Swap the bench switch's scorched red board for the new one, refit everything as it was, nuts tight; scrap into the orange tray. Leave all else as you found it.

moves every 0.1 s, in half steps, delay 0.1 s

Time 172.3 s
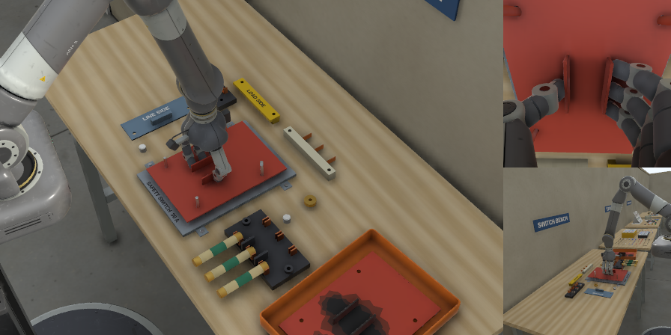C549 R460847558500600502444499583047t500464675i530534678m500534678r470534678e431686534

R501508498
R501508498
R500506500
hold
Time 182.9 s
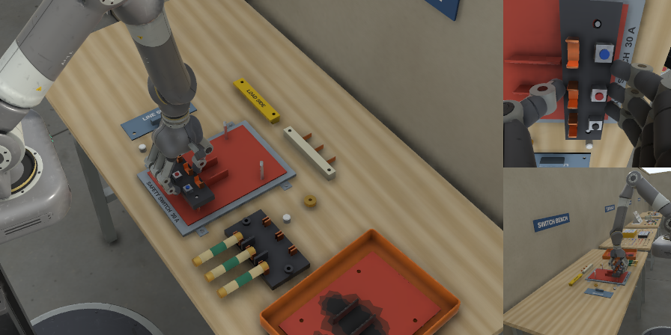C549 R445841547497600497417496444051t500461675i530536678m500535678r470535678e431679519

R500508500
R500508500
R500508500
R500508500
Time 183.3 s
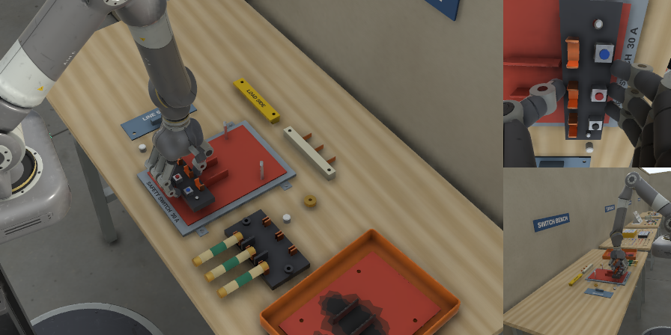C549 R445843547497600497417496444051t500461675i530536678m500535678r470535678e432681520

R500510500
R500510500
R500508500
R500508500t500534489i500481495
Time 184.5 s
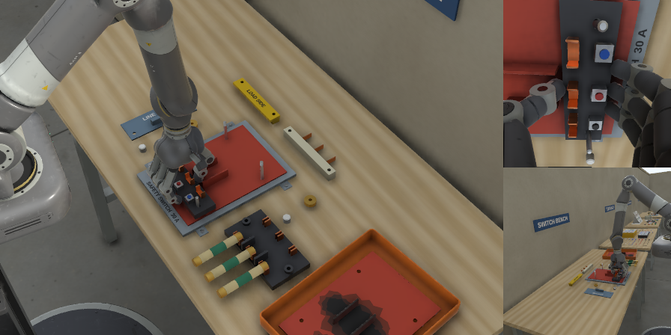C549 R445849547497600497417496444054t500459675i530537678m500537678r470536678e435685525

Rt500501500i500499500m500499500r500499500
Rt500499500i500501500m500501500r500501500
R500498500t500497500i500503500m500503500r500503500
Rt500497500i500504500m500504500r500504500
Rt500492500i500509500m500509500r500509500
hold
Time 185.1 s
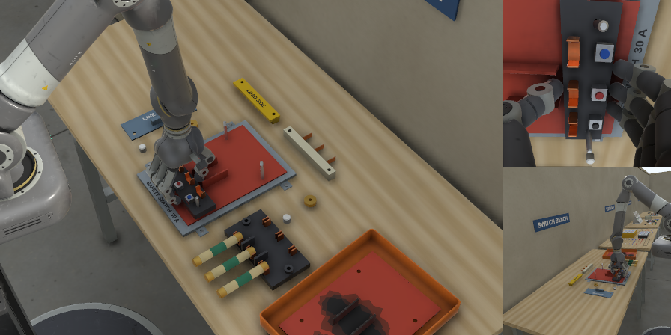C549 R445848547497600497418496444061t500456675i530541678m500541678r470541678e434684524

Rt500495500
hold
R500498500
R500488500
R500474500
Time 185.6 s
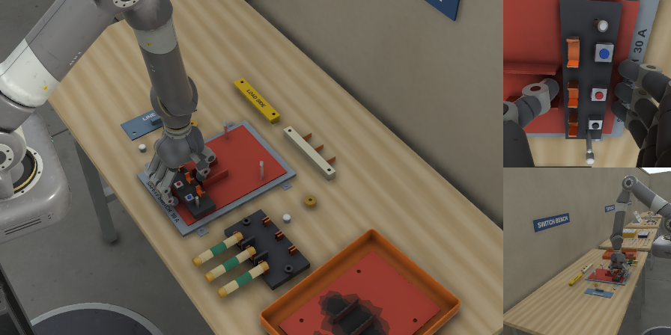C549 R445847547497600497417496444071t500452675i530546678m500546678r470546678e434684523

R504452495501504498500
R508434490501510498500t500496501i500504500m500504500r500504500
R520436479501524498500t500487501i500512500m500513500r500513500
R532448467503538499500t500480500i500520500m500520500r500520500
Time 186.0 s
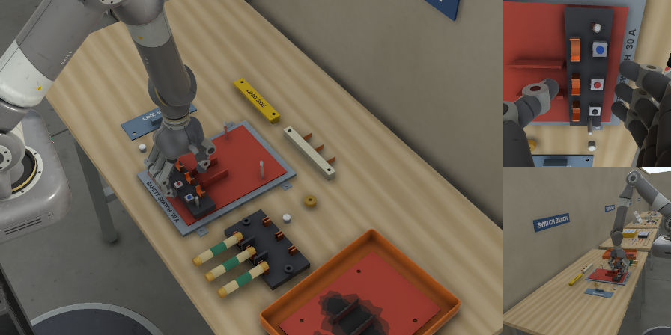C549 R446836546498600497414497449075t500450676i530548678m500548678r470548678e428675514

R550466452503554497500t500475500i500525500m500525500r500525500
R563480439502568494500t500477500i500523500m500522500r500522500
R569484433501578492500t500483499
R571484429501582492500i500507499r500507499
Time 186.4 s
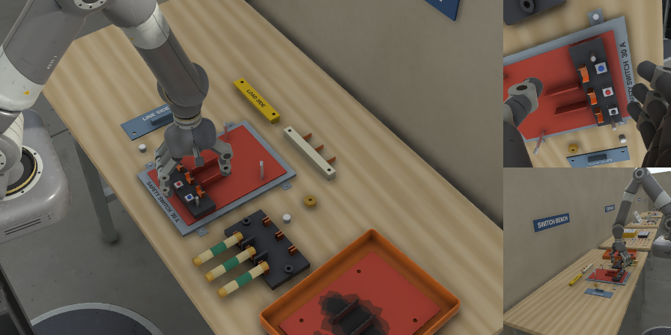C549 R458829534501600499400501492128t500424677i530576679m500575679r470575679e425671505

R573484428499582491500
R573484428497580490500t500498500
R569484435494574492500e499502515
R560488442494568494500e506506521
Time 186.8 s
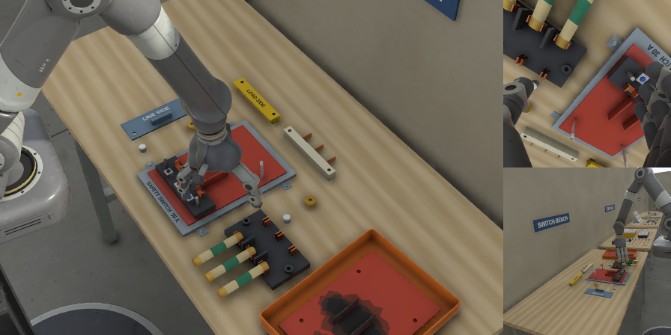C549 R474826518506600496415508552137t500419676i530580678m500579679r470579678e425671504

R548506453496556494500
R537528464496540494500
R525550477497524497500
R512562489498512499500
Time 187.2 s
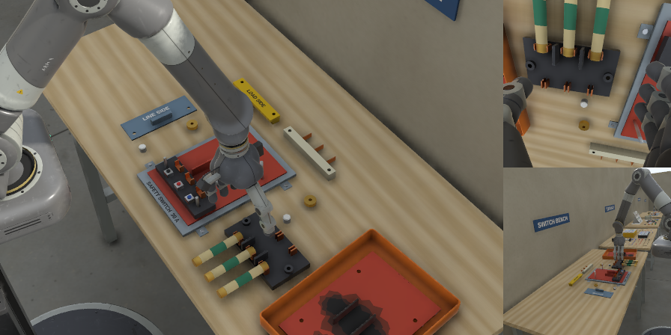C549 R485829509507599491442512580138t500418676i530580678m500579679r470580678e431676507

R503554497498504499500
R500534500
R497514501
R498504499
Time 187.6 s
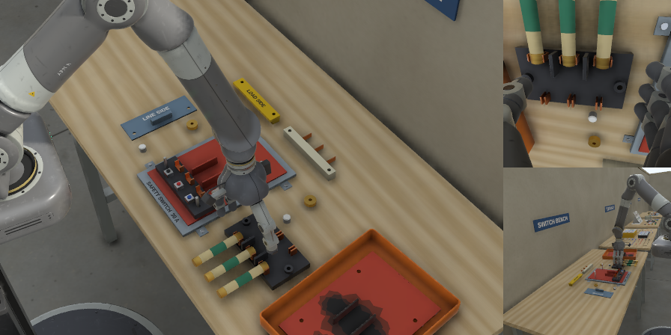C549 R486839508507599489445513582137t500418676i530580678m500579679r470580678e437682510

hold
hold
R500512500
R500524500
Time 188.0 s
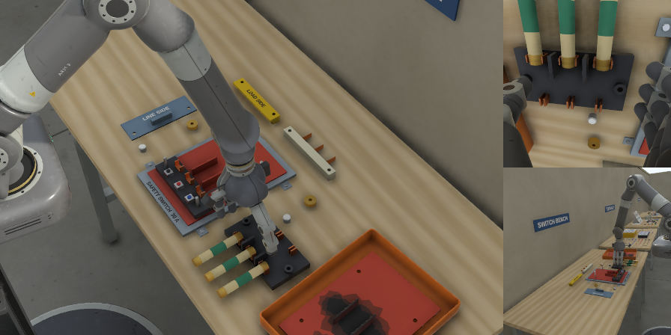C549 R485840508507599489444513582137t500418676i530580678m500579679r470580678e438683510

R500536500
R500542500
R499536502
R499522502t500505500i500495500m500497499r500496500
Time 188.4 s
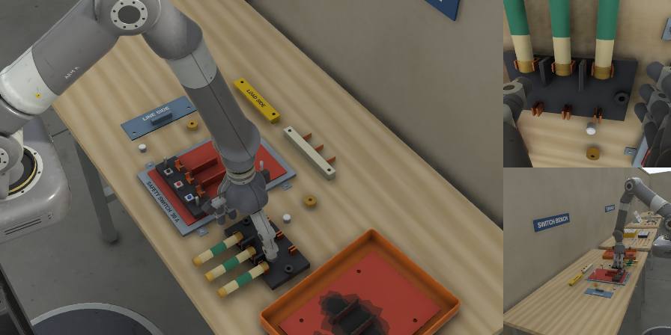C549 R485849508507599489444513582137t500418676i530580678m500579679r470580678e442689512

R500510500t500513500i500487500m500489499r500488500
R501504498r500488500
R500502500i500488500m500488500r500488500
R500502500t500503502i500496501m500496501r500496501
